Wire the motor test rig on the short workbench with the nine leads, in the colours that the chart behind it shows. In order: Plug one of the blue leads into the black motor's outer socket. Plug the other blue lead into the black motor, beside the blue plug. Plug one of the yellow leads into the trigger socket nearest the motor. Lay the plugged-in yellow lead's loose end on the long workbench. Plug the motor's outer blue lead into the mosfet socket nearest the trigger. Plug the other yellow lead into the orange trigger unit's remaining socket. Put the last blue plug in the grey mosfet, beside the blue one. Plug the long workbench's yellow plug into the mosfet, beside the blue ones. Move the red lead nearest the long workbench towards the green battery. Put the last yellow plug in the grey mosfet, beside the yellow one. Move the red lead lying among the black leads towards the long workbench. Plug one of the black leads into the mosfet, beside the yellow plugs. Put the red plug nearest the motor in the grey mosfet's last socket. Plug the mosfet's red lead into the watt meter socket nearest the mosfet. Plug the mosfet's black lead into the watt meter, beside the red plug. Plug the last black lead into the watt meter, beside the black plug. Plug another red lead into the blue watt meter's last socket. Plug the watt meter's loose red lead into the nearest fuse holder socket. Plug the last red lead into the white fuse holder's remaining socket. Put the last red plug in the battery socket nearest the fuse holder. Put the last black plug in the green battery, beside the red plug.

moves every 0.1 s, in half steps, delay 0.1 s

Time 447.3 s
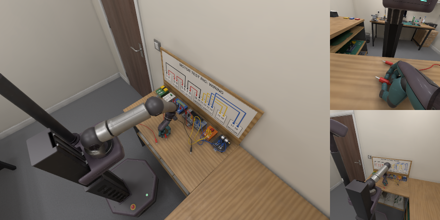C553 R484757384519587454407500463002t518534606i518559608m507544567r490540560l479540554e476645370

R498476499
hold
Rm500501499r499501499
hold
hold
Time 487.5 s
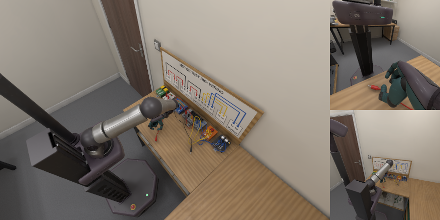C553 R467741386494587450401500513009t517530607i517565608m507543574r490540566l479539559e477632357

R493578459502488501500
R494574463501490498500
R496568470501492498500
R497556482
R498544491
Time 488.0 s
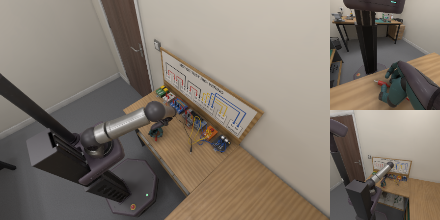C553 R467755379497587450400500506009t517530607i517565608m507543574r490540566l479539559e479641358

R499532496
R499520498
hold
hold
Rt500499500
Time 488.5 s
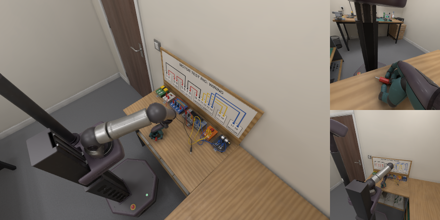C553 R467759379497587450400500506009t517530606i517565608m507543574r490540566l479539559e480644359

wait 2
Rt500504500i501495500
hold
Ri501495500
Rt500503500i500495500
Ri500495500
Rt500498500i500499500
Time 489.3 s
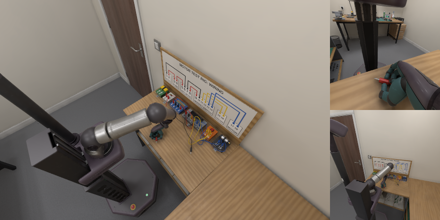C553 R467759379497587450400500506002t518534607i518559608m507543574r490540566l479539559e480644359

Rt500502498i501496498m500500499r500500499l500500499
Rt500506497i501493496m500500497r500500497l500500498
Rt501508496i502491495l501500497
Rt501505498i501494498m500500497r500500497l501501497
R498494499t500503499i500496499m500500497r500500497
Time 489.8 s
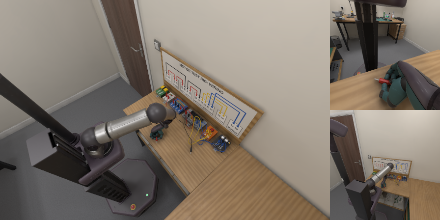C553 R467759379497587450400500506001t518534606i519557607m507543571r490540563l479539557e480644359

R498486499i500497499m500500497r500500497l500500498
R498474499m500500497r500500497l500500498
R499464498i501496498m500500497
R499462498
R498472499m500501498r500501499l500501499
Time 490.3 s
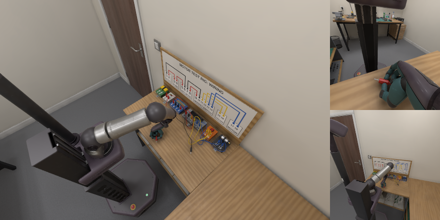C553 R467756379498587450400500506001t517534606i518557608m507543566r490540560l479540554e479641357

R498482499
R498492499
Rr499501499
hold
hold
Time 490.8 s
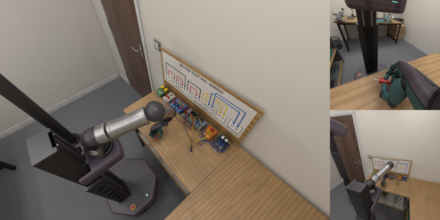C553 R467753379497587450400500506002t517534606i519557608m507544565r490542558l478541553e479639357

R492494508506506500500t501505498i501494497r500501499l500501499
R484486521515512500500m500501499r500501498
R470472542528524497500t501506497i501493496m500501498l500501499
R458462563537534494500l500500499
R452454584546542490500i501494497r500501499
R452450601551546487500t501507497i502493496
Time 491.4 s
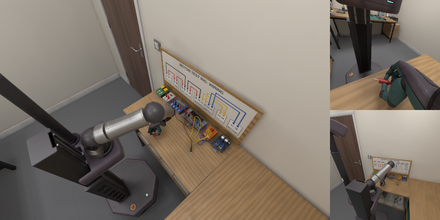C553 R462749387494593464402500519002t518534606i518557608m507545563r490542557l478542552e478632349

R459450613552546483500t501509496i502491495
R463452620551546481500t501510496i502490495
R472456625548546478500t501511495i501489494
R478460625544544475500t501512493i501488493
R486464627542544474500t501513493i502488493
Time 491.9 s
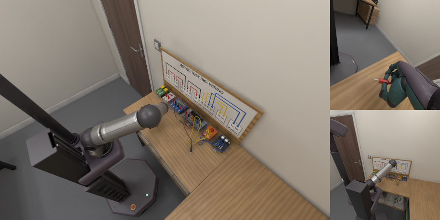C553 R454740411500600498413501549002t518534606i518556608m507545563r490543556l478541551e475624341

R490468628541542472500
R498472630539540471500t502513493
R502476629536540468500
R508480631534540466500
R512484632533540463500
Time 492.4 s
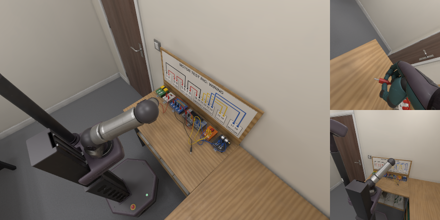C553 R455735438522595520430501571001t517534606i519556608m507545563r490543556l478541551e472621350

R520486632531540463500
R526490632530540460500
R533496629526542459500e425496654
R538500627524542457500
R544504620520540456500
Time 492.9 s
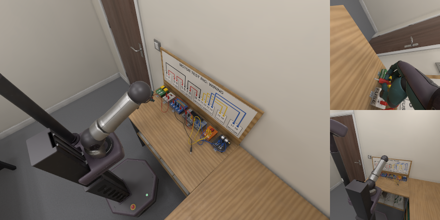C553 R461733464552581527453501588001t517534606i519556608m507545563r490543556l478541551e460618378

R546508612518538455500
R549512603514536456500e423558622
R549516592511534459500
R549520578508532463500
R545520564507528469500
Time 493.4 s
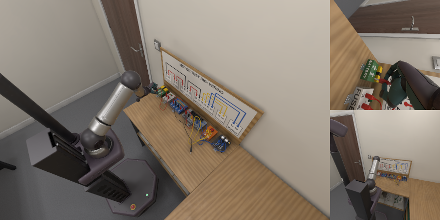C553 R471734486578560518477501597001t518534606i519556608m507545563r490543556l478541551e445629402

R535516547505520474500
R525510532503514482500
R514506516503508488500
R506502508t502509496i502492496
Rt501506497i501495497m500500499
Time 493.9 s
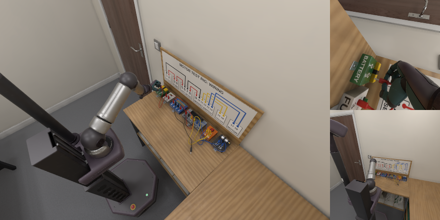C553 R478737494587548509489500599001t518534606i519556608m507545563r490543556l478541551e440637409

hold
Ri500494497
hold
hold
hold
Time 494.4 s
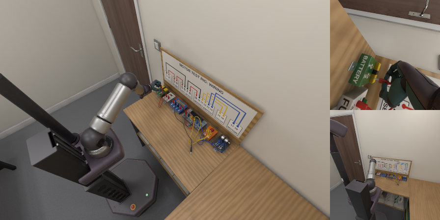C553 R478737494588547509490500599002t518534606i518557608m507545562r490543556l478541551e440638409

hold
R501498496
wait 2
R499502496502500499500
R497510495503500497500
R495518495505500495500
R497522495506500493500
R497522495505500495500
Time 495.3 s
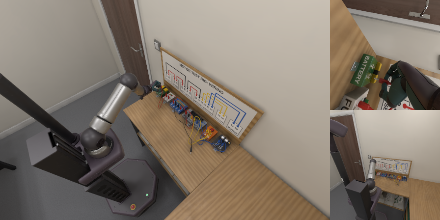C553 R478739494588546510490498599002t518534606i518557608m507545562r490543556l478541551e440640410

R499522496
R499518498
R499518496
R499514498
hold
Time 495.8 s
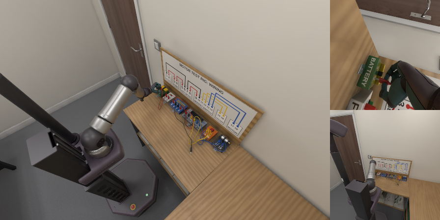C553 R478743493589544511490497599002t518534606i518557608m507545562r490543556l478541551e440644412

R501506496t501507497i502492496m500500501
R501506496t502508496i502491495
Rt502509496i502490495
Rt502511495i502489494
Ri502488493
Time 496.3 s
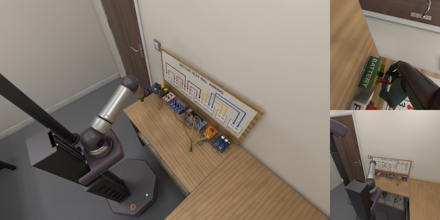C553 R478743494589544511490497599001t518534606i519557608m507545563r490543556l478541551e440645412

Rt501512494i501487493
Rt501512494i500487492
hold
hold
Rt501510495i502490494
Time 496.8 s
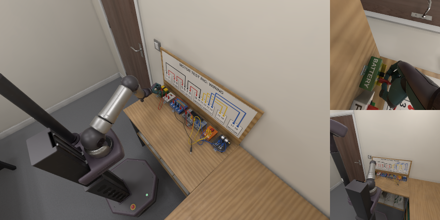C553 R478744493589544511490497599001t518535606i518557608m507545563r490543556l478541551e440645412

Rt501508497i501492496m500500499
Rt501510495i502490494
R499500496
R499502496
R500508494
R498514493t502511495i503489494
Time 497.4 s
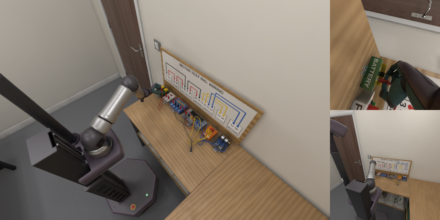C553 R478744493589544511490497599001t518535606i518557608m507545562r490543556l478541551e440645412

R498520491t502514493i503487492m500500501e508522502
R499524489t502516492i502484490
R497528487t503517491i499481486
R497524489t505518490i504480486
R495524486t505520488i505478485
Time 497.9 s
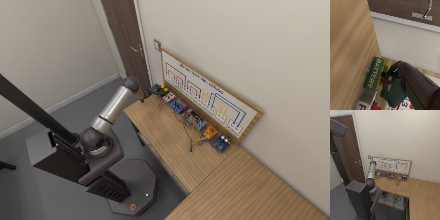C553 R478746493589544511490496599000t516536605i518557608m507545563r490543556l478541551e441647412

R495524486t506520488
Rt505520488
hold
hold
hold
hold
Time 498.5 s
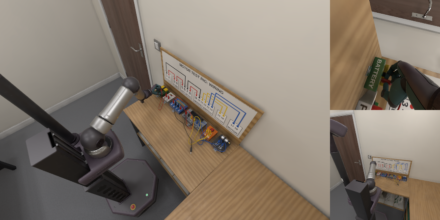C553 R478747493589544511490496599000t515537605i518558608m507545563r490543556l478541551e441648412

hold
R498502491
R501492496
R501488496
R503488497
